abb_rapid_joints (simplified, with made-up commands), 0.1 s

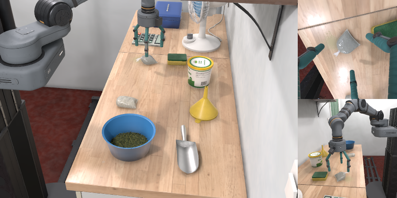R joints -57 5 66 62 -17 61 96, 443 514 72, 1 0 -100, 86 50 1, 128. Torso joints 887. Camera 622 -1027 881, -9 81 -58, 99 11 0
MoveAbsJ [-57.4,5.3,65.8,61.5,-16.8,61.3,95.6], v10, fine, tool0;
g_MoveTo 128.0;
Set_torso [887.2];

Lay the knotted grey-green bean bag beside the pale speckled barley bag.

MoveAbsJ [-57.4,4.9,69.6,58.4,-16.6,60.6,96.2], v200, fine, tool0;
g_MoveTo 88.0;
